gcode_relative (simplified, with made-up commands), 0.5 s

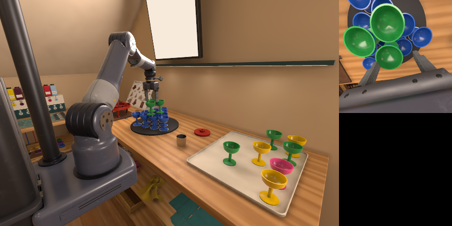R 544 330 214, 0 0 -100, 15 -99 0, 84. Base. Camera -67 -523 445, 64 70 -30, 73 -68 -2

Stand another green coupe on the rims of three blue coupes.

G91 G1 X-0.2 Y-112.0 Z-2.7 A-0.1 B0.0 C-5.1 S86.7
